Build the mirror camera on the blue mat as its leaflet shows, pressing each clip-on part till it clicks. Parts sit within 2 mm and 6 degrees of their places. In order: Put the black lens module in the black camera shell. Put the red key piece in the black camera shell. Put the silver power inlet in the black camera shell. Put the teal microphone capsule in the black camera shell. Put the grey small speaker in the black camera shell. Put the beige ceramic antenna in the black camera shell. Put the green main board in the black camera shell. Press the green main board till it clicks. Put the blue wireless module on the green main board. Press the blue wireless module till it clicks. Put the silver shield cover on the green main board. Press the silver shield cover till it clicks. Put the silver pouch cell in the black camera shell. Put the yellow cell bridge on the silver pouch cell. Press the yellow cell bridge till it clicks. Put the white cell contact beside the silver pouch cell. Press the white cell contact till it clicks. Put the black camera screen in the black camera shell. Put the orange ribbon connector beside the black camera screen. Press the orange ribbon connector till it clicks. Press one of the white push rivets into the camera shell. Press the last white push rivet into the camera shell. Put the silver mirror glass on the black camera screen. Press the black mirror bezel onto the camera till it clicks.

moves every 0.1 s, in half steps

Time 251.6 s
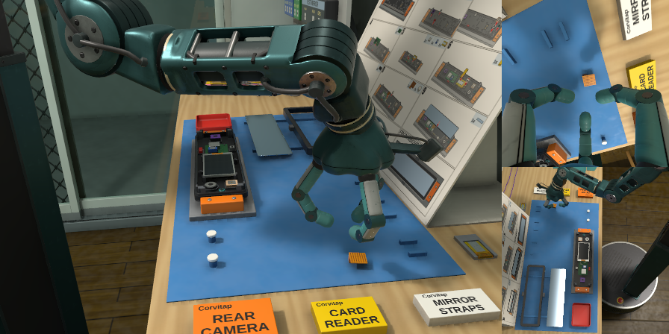C524 R532576376499600496430496429035t500474637i522513636m478513636e457512388

R512510484499538497500
R510508487498530499500
R508506491498524499500
R506502494498518499500
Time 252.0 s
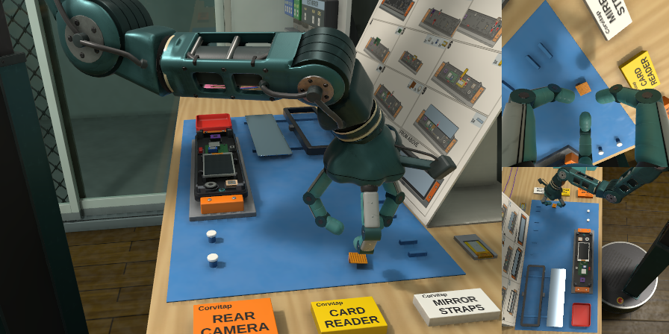C524 R534578373499600495412497452035t500474637i522513636m478513636e457512388

R503502495498512499500
hold
hold
hold
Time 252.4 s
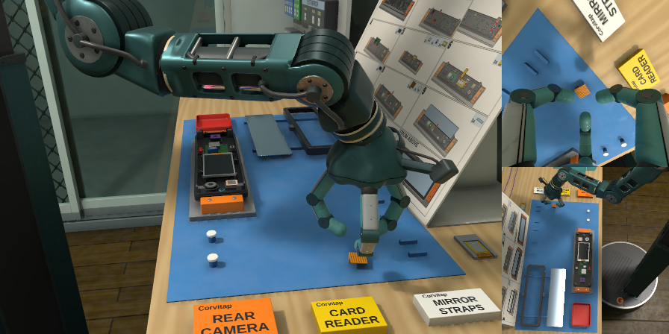C524 R535578372499600495410497457035t500474637i522513636m478513636e457512388

R502506501
R502514501
R502522501
R503528499
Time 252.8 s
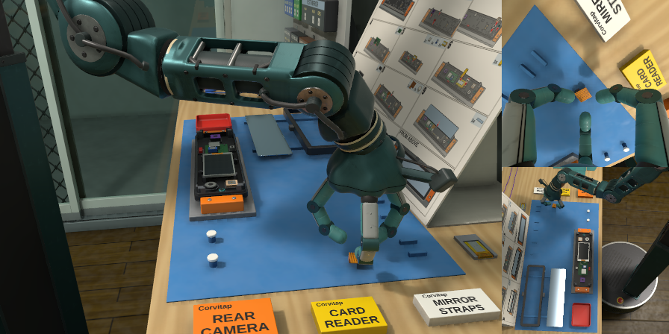C524 R535582372499600495410497457035t500474637i522513636m478513636e458512388

R501528498500498500500
R499522497
R500514500
R500510500
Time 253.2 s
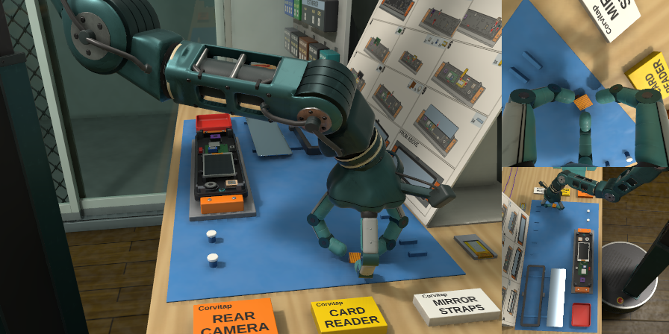C524 R535586372499600495410497456035t500474637i522513636m478513636e459511388

hold
hold
hold
Rt500506499i495497500m504498500
Rt500511499i491495500m509495500
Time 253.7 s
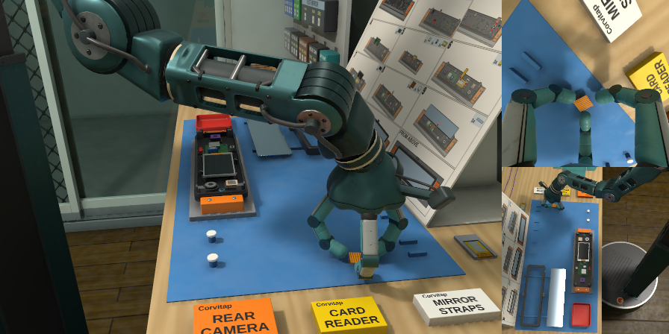C524 R535586372499600495410497456033t500475637i521512636m479512636e459511388

Rt500501499i498499499m502499499
Rt500502498i496498497m504498497
Ri497498497m505497496
Rt500504499
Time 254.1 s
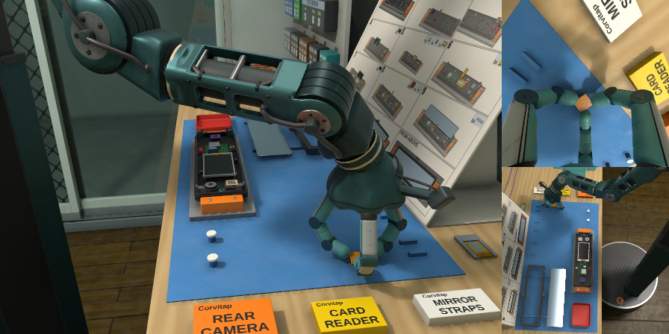C524 R535586372499600495410497456023t500479636i515509634m482510635e459511388

R500494500
R500484500
R500468500t500504498
R499452502500498500500
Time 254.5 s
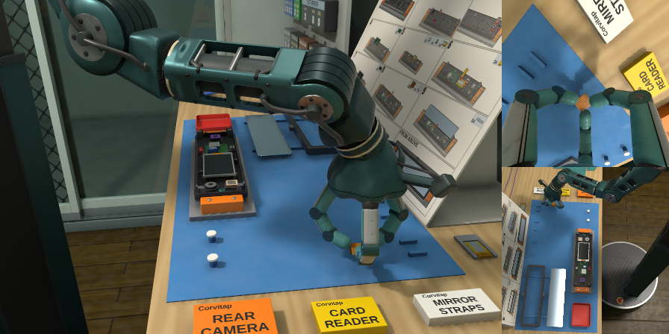C524 R535581372500600495410497456022t500479637i514508633m482510635e458512388

R495454508500484500500
R488472516501462503500
R483488523501446503500
R484492525501440503500
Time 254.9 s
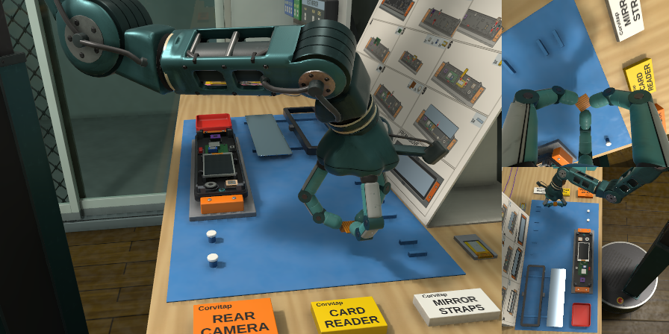C524 R533576375500600494424497435022t500479637i514508633m482510635e457512388

R483494527501438503500
R483494527500438500500
R483496527496438495500
R480496528495440490500
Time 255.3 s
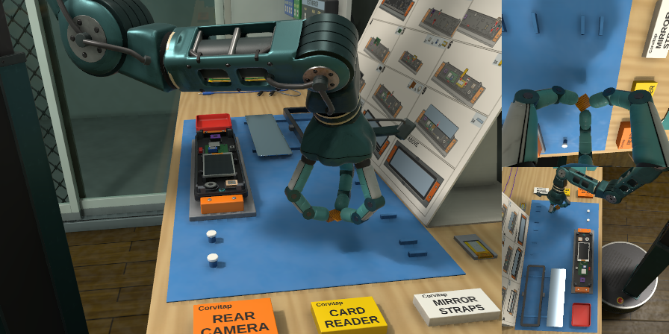C524 R529575382506600493468495405022t500479637i514508633m482510635e457512389

R479496527493442484500
R480496525490444478500
R481496523489444476500
R481496523486444477500
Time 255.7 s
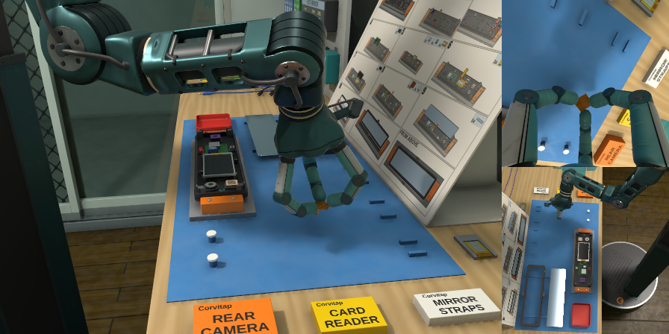C524 R525573387525596492510489401022t500479637i514508633m482510635e449515392

R482496524482446477500
R481496526480446478500
R481496526479446480500
R481496526477446483500
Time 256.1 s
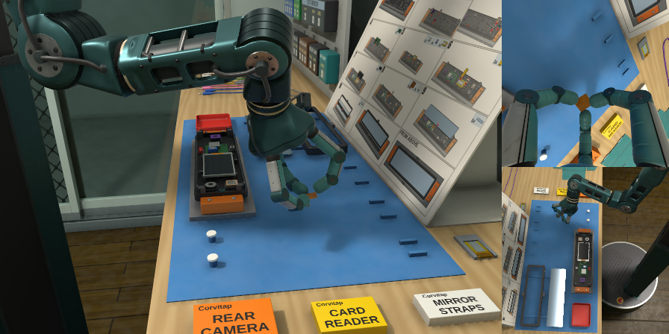C524 R521572393544589492545470416022t500479637i514508633m482510635e440518396

R481496526474444489500
R481496526474444493500
R481496526473446495500
R481496526472446496500
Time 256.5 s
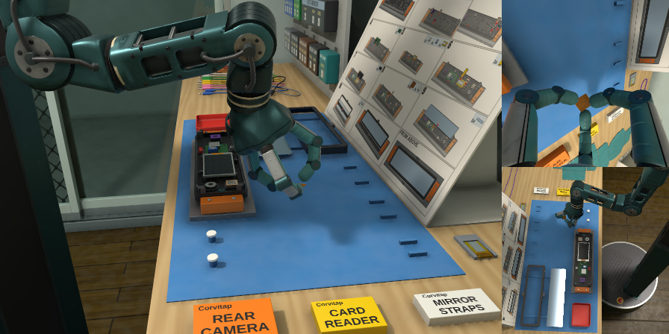C524 R518571398552585494569454444022t500479637i514508633m482510635e435519398

R482494529472444499500
R482496529473444502500
R483496527471446501500
R481498526471446501500t500504497m504498499
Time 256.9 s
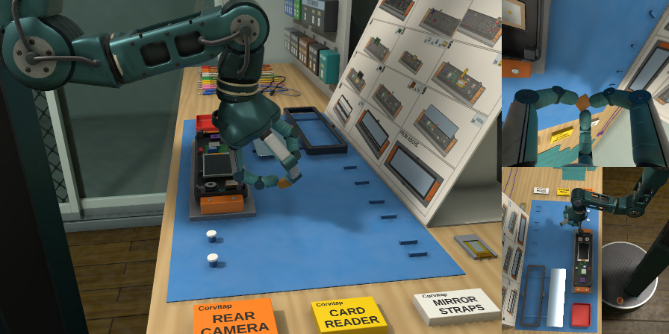C524 R514570405553585499584447495022t500479636i514508633m482510636e432519399

R481500526471446501500
R481500526471446501500
R483500527471444501500
R483500527472444499500t500504498i499499500m507497497
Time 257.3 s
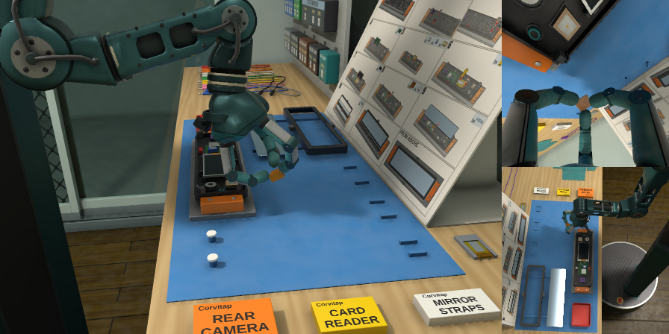C524 R510570411553585503577451542022t500480635i514508633m481511637e430519400

R483500527472444499500
R480500528472446499500
R480500528473446497500
R483500527473444497500
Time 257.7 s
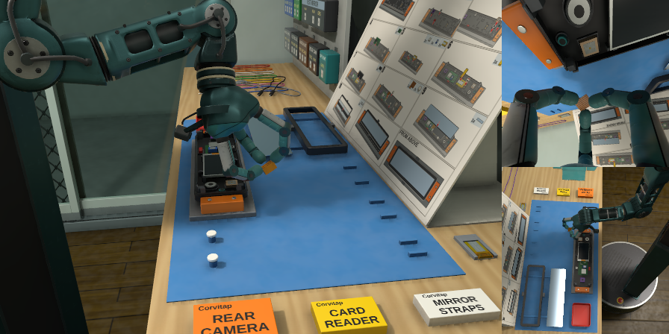C524 R505570418551585507550464578021t500480636i513507633m482511637e426519399

R481500526472444499500
R483500527473444502500
R484500525474444505500
R484500525474446507500
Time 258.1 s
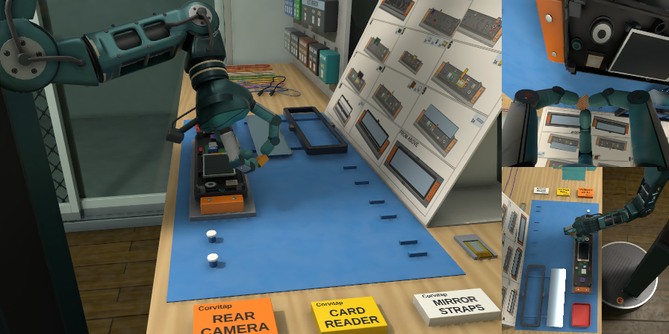C524 R502570423547588510517481597021t500480636i513507633m482511637e423519397

R484500525475446510500t500504498m507497495
R484500525475446513500
R484502525475446517500
R486502527476446520500
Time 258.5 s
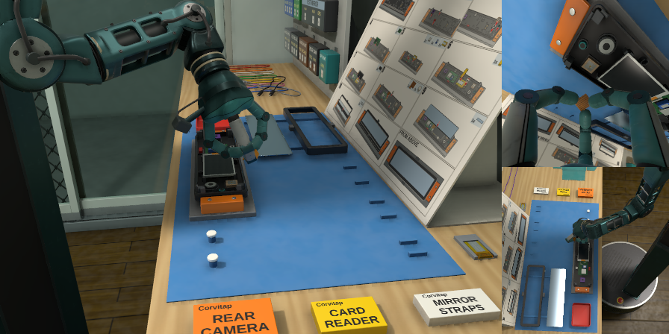C524 R498571429531595508472501596021t500479636i513507633m482510637e425519398

R487500525477446521500
R489500526479446522500
R487500525480446521500
R485500524483444520500
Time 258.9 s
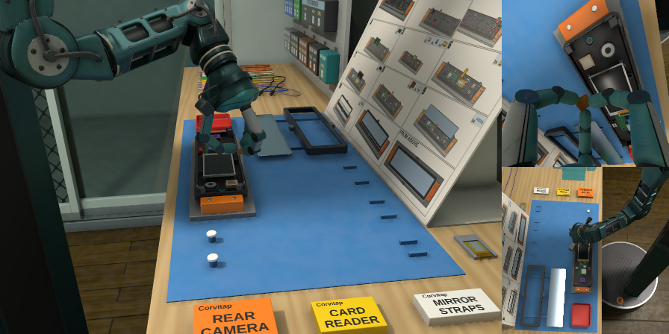C524 R494571435513599501435508575021t500479636i513507633m482510637e428519401

R484502525486442519500m507497496
R484502525488442516500
R484500525492440514500
R484500525495440508500
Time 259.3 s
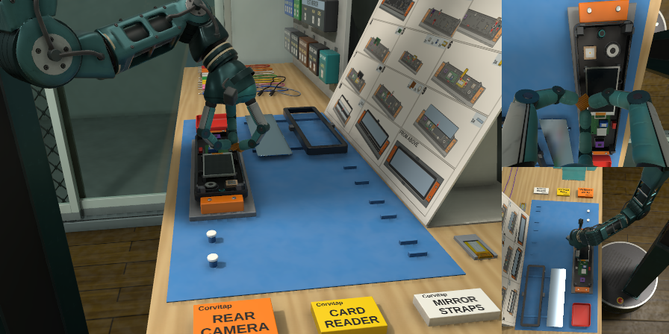C524 R491571440502600496408504538021t500479636i513507633m482510637e428519402

R481502526497438505500
R481502526500438504500m507497496
R483500527500438504500m507497496
R481500526501440503500m507497496
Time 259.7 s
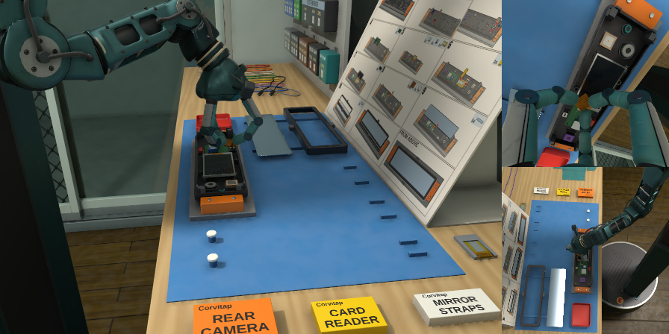C524 R487571446501600494400501491021t500479636i513507633m482510637e425519399

R482502524501442503500m507497496
R485502524501446503500m507497496
R487500520501452503500m507497496
R488500516501458503500m507497496
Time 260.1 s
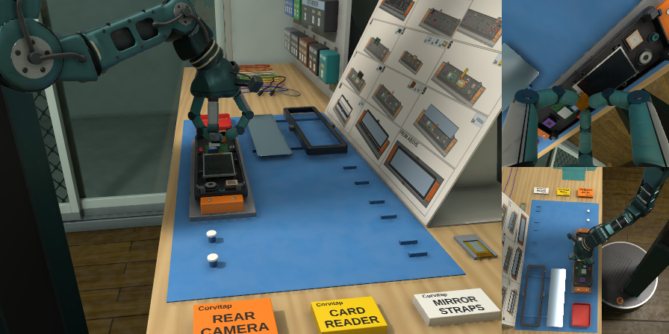C524 R484572451501600495410499457021t500479636i513507633m482510637e424519397

R490506513501468503500m507497496
R494516510502478501500t500504498m507497496
R497520505500486500500m507498496
R499520502500494500500m507498496
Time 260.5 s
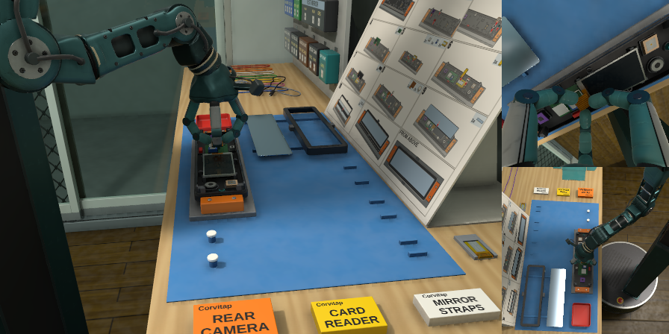C524 R482575453501600495420498441021t500479637i513507633m482510637e423519396

R499514502m507498496
Rm507498496
Rm507498496
Rm507498496
Rm507498496
R500502500m507498496
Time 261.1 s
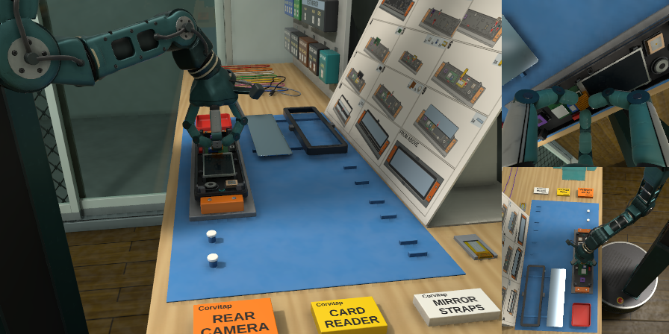C524 R482576453501600495420498441021t500479637i513507633m482510636e423519396

R498506499m507498496
R497510501500498500500m507498496
R497514501m507498496
R500512500m507498496
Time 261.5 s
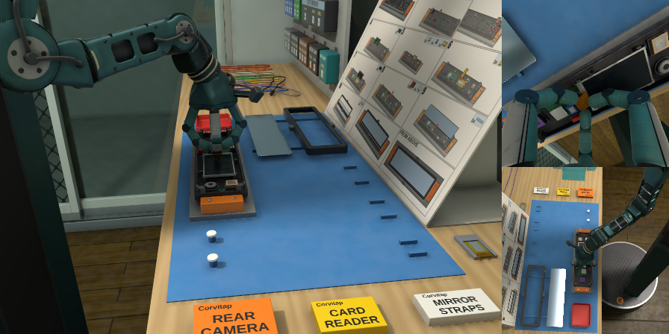C524 R482578453501600495420498440021t500479637i513507633m482510636e423519396

R500508500m507498496
R500504500m507498496
R499502497t500505498m507498497
Rm507498497
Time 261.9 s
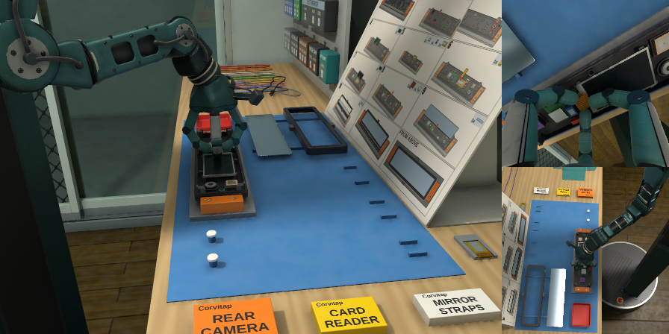C524 R482579453501600495420498440021t500479637i513507633m483510636e423519396

Rm507498497
Rm507498496
Rm507498496
Rt500505497m507498496
Rt500502498m503499498
Rt500501500m501500500
